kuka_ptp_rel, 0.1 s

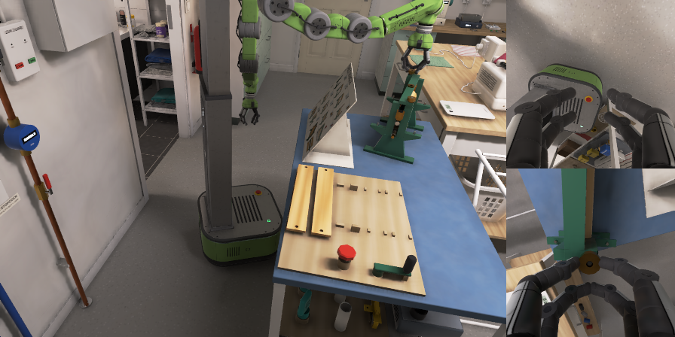R joints 2 65 8 40 120 147 -24, 700 -217 1112, 0 0 -100, -79 61 0, 20, tips 19 -19 145, 18 17 145, -18 4 140, -18 -5 140. L joints 74 -4 -4 68 155 86 -88, 135 388 603, -6 -20 -98, 98 19 -10, 40, tips 18 28 147, 18 -27 147, -18 -27 147, -18 27 147. Torso joints 784. Base. Camera -295 -1485 1574, 20 80 -56, 97 -22 3

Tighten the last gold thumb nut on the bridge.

R: PTP_REL {A1 0.38, A2 1.62, A3 -2.40, A4 0.44, A5 0.96, A6 -1.00, A7 12.89}
R: GRIP(5.8)
L: GRIP(40.0)
